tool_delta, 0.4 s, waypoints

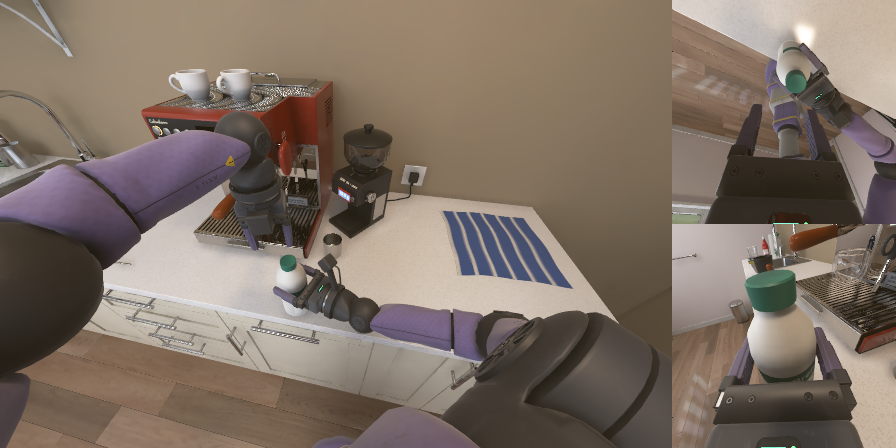R -102 422 289, -88 3 48, 48 1 88, 63. L -113 285 274, 1 100 0, 99 -1 12, 49. Camera 543, 0 67 75, 100 0 0

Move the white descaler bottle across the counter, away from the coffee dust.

R486487508509500499494 L503503544500500516500
